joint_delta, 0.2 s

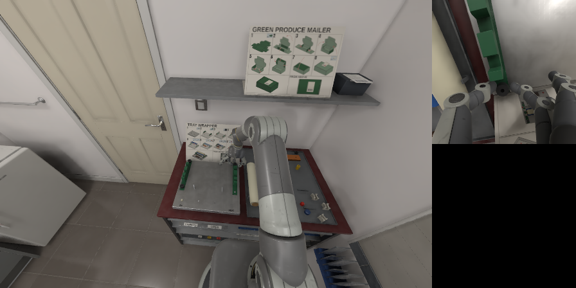R joints -6 54 3 82 -15 52 -80, 683 95 63, -2 2 -100, 25 97 1, 26, tips 0 -27 175, 30 98 174, 0 22 177, -30 103 173. Torso joints 838. Base. Camera 22 165 891, 72 7 -69, 10 -99 0

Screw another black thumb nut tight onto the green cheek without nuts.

R526503536495454503369504t500500501i500518489m500503501r500515490 B500500500
